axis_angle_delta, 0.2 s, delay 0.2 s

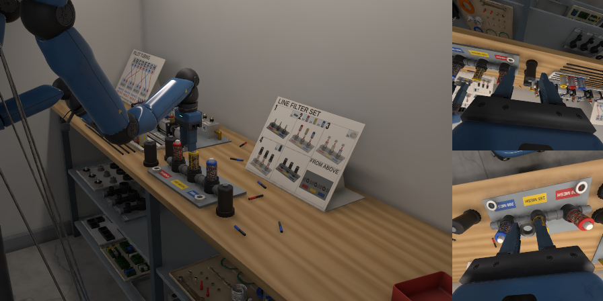R 541 -24 160, 0 1 -100, 0 100 1, 33. L 353 219 168, 58 0 -82, 0 100 0, 50. Base. Camera -235 -1323 711, 54 76 -35, 81 -58 0

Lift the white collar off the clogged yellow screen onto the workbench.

right position: -2.8 -2.1 -8.5; rotation: -0.79 0.61 0.02 0.2; gripper: 2.3
left position: 0.1 0.0 0.0
base: 0.0 0.0 0.0
